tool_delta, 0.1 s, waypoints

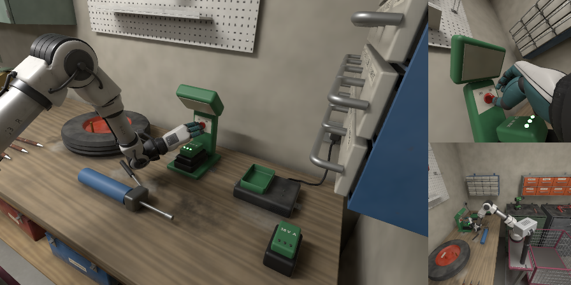R -49 386 837, 57 14 81, 66 -66 -35, 22, tips 16 29 124, 21 66 125, 4 66 125, -12 68 122. Camera 549, 3 47 88, 100 -7 0

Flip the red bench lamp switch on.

R506500531500501503503t500497500i500501500m500501500r500501500
